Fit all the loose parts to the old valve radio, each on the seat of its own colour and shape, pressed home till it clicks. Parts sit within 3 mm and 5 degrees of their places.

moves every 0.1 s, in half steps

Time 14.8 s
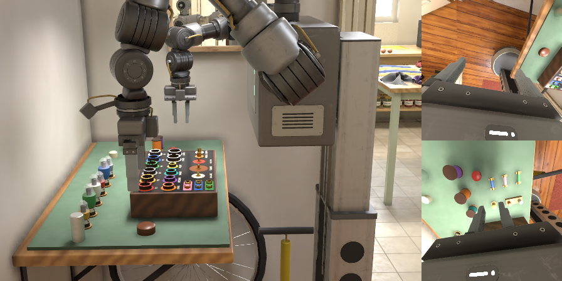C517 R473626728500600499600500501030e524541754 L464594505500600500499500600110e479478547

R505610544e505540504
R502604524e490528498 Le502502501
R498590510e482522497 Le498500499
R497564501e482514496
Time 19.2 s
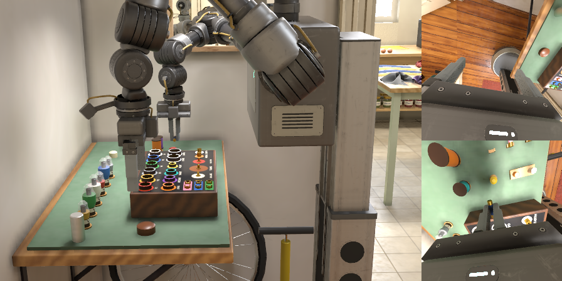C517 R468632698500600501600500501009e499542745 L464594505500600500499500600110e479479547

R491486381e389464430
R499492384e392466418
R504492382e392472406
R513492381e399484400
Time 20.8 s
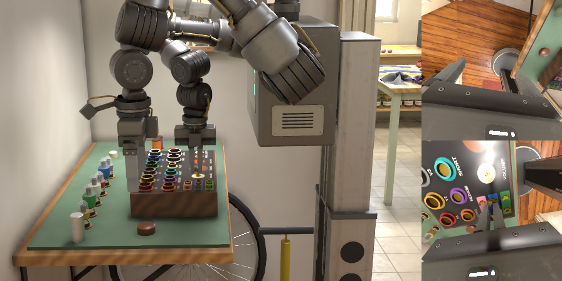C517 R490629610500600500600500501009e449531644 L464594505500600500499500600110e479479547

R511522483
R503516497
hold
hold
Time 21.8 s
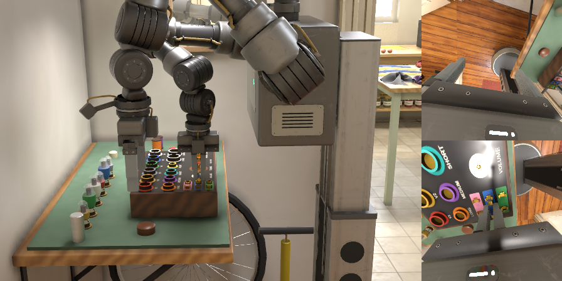C517 R491633608500600500600500501009e449534641 L464594505500600500499500600110e479478547

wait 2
R499500502
R497504503
R497506503
R497510501
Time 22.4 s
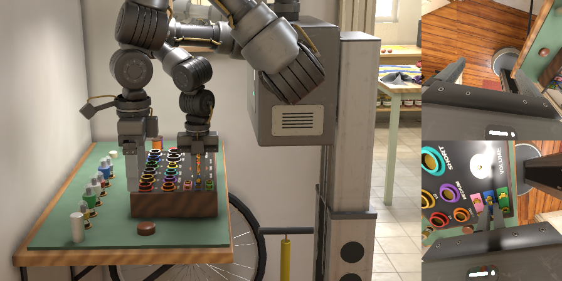C517 R491633608500600500600500501009e449535641 L464594505500600500499500600110e479478547

R499512502
R500514500
R500512500
R500512500
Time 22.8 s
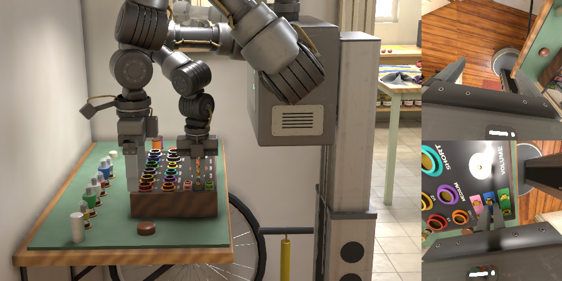C517 R491636608500600500600500501009e449538641 L464594505500600500499500600110e479478547

R502512501
R502512501
hold
R502508501
R502510501
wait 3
R500500500
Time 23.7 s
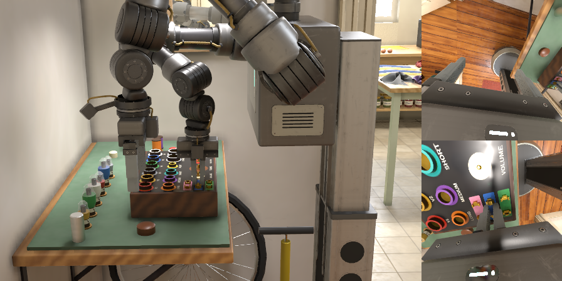C517 R491637608500600500600500501009e449539641 L464594505500600500499500600110e479479547

R500500500500500500513
hold
hold
R502498501
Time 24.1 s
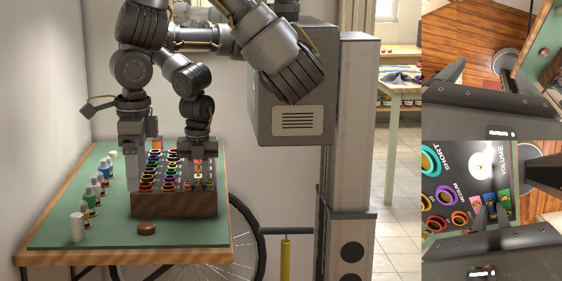C517 R491637608500600500600500501022e449539641 L464594505500600500499500600110e479478547

hold
hold
hold
R499480502
R495460507500500500508
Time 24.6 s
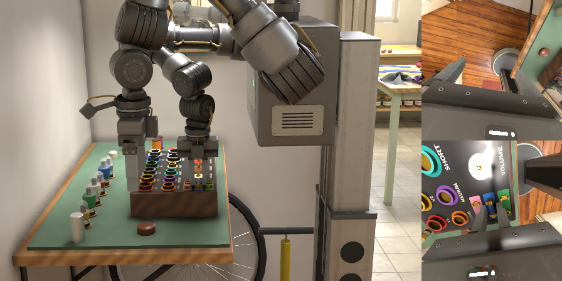C517 R491635608500600500600500501022e449537641 L464594505500600500499500600110e479478547

R481448527
R466448549
R450462575
R439478593
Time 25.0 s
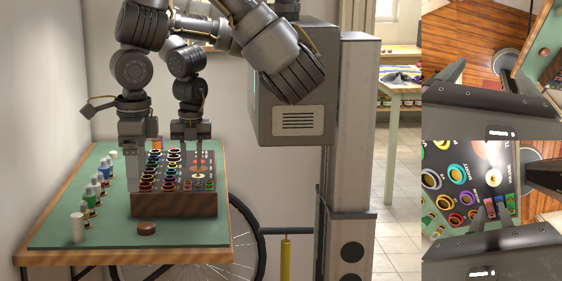C517 R484625617499600500600501501030e449527657 L464594505500600500499500600110e479478547

R435494604
R438502607e523500659
R444508607e535506650
R448510609e546510639
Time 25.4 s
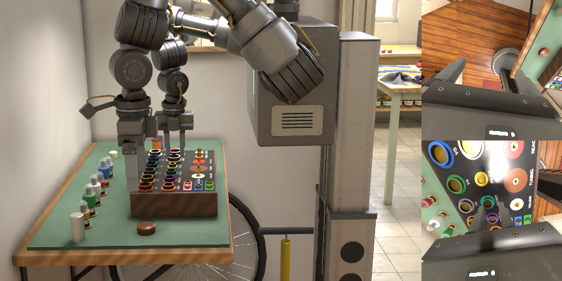C517 R472625639500600499600500501030e453527689 L463594505500600500499500600110e479479547

R456512612
R462512612
R473512616
R484512620
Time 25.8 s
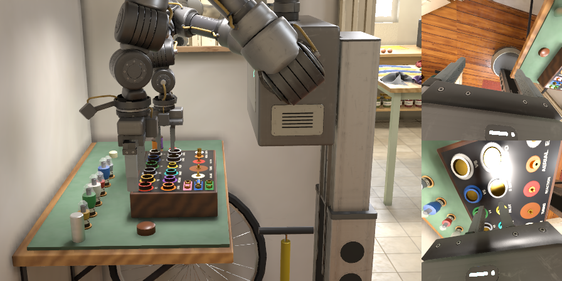C517 R464628661500600499600500501030e466531716 L464594505500600500499500600110e479478546

R497512621e590514602
R507512618502498501500
R516514615
R526516617
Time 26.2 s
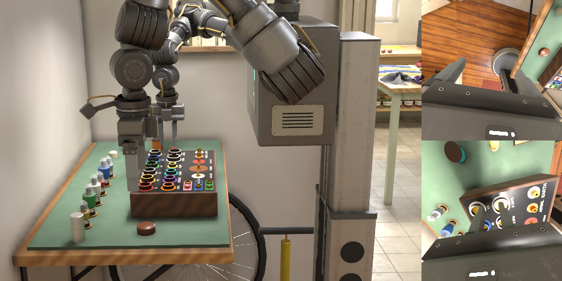C517 R465630686500600500600500502030e486535736 L464594505500600500499500600110e479478547

R533516615
R541518612
R546520609
R551524607
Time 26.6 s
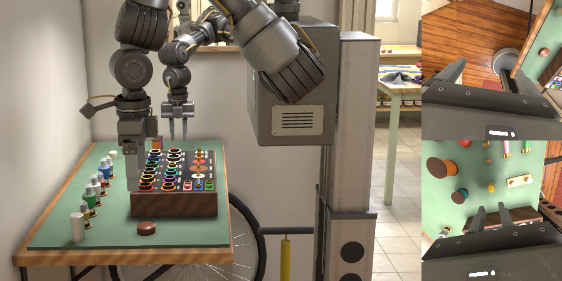C517 R473634709500600500600500502030e511542750 L464594505500600500499500600110e479478547

R554532602501500498500
R553540597
R543550578
R533556560
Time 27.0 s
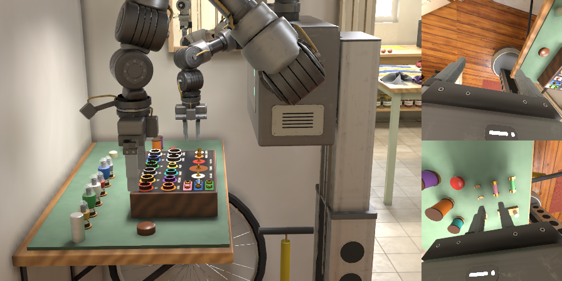C517 R483642728501600499600499501030e531549755 L464594505500600500499500600110e479478547

R520548533
R508534514502500501500
R499516502
hold
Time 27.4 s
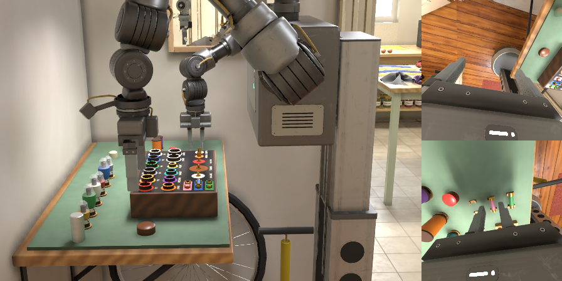C517 R485650733500600500600500502030e533550755 L464594505500600500499500600110e479478547

R501500498
hold
hold
hold
hold
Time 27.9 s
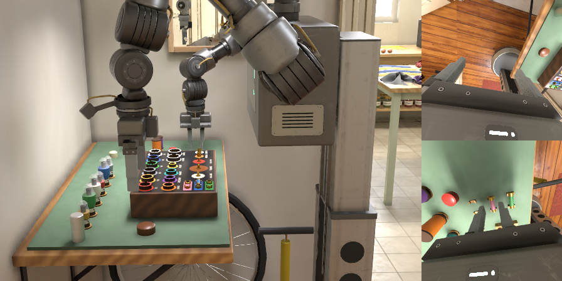C517 R486650733500600500600500502030e533550755 L464594505500600500499500600110e479478547

hold
R499500497
hold
hold
hold
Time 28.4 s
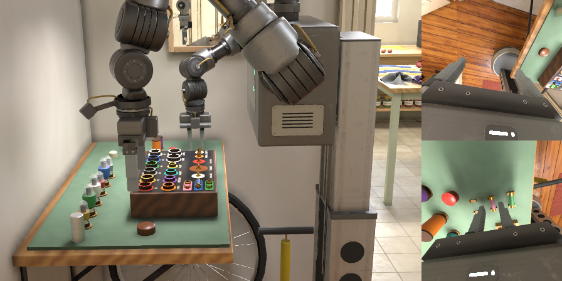C517 R485650732500600500600500502030e533550755 L464594505500600500499500600110e479478547

R503514499
R503526497500502500500
R503528499
R500522500
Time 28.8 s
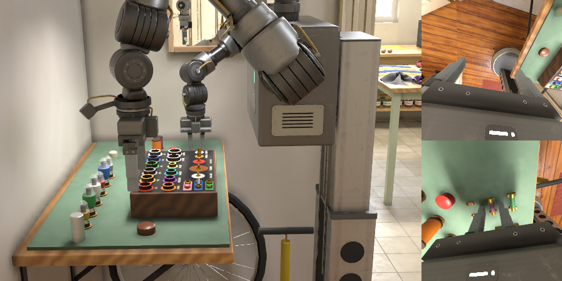C517 R486654732501600500600499501030e531551755 L464594505500600500499500600110e479478547

hold
hold
hold
R501500498499500502470
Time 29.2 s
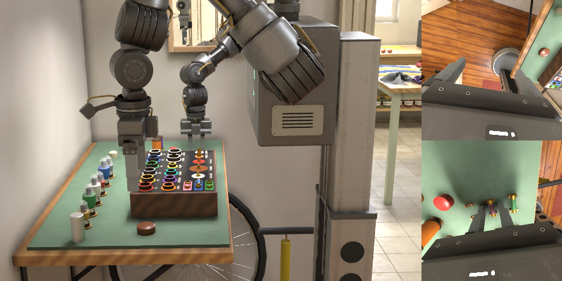C517 R486655732500600500600500501030e530551755 L464594505500600500499500600110e479478547

hold
hold
hold
hold
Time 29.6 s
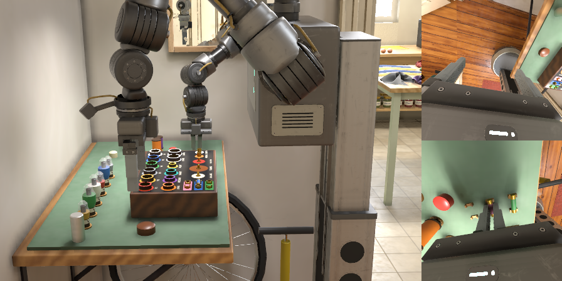C517 R486655732500600500600500501009e531551755 L464594505500600500499500600110e479478547

hold
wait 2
R500484500
R499464497
R494442483
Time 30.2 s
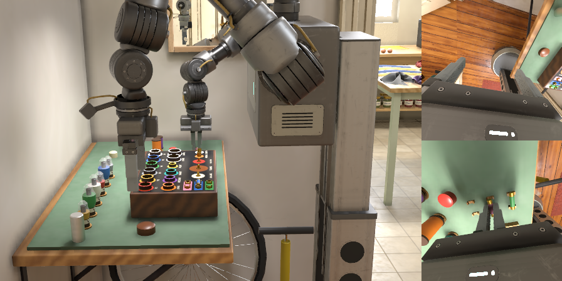C517 R486651732500600500600500501009e532551755 L464594505500600500499500600110e479478547

R486428465
R476428440
R467436417
R462450402
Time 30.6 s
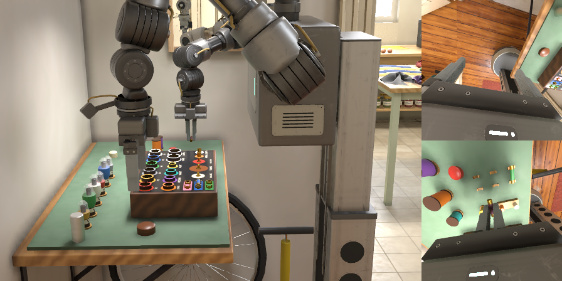C517 R481637718499600500600501501009e527548754 L464594505500600500499500600110e479478547

R461460395
R464470390
R467476389e377470451
R470482386e373468439
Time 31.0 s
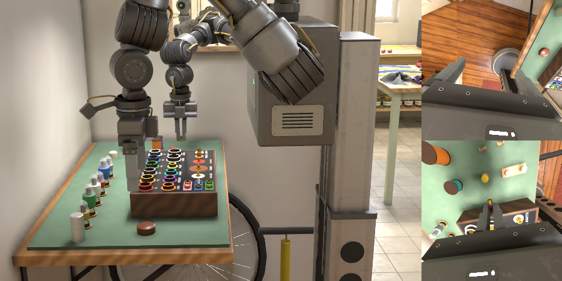C517 R473631697500600501600500501009e503542747 L464594505500600500499500600110e479479547

R475484386
R482486384
R488488384e388476411
R493488382e390468394
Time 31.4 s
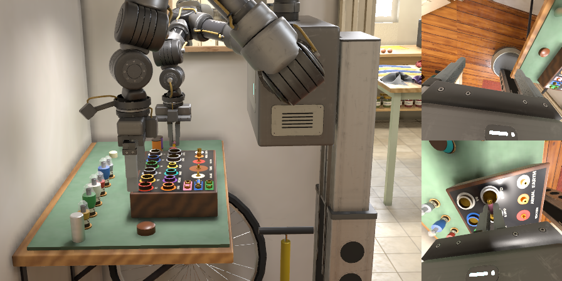C517 R470629673500600500600500501009e478537731 L464594505500600500499500600110e479479547

R500488382e398470380
R508490383e410480381
R513490385499500497500e425486377
R518490385e434486368
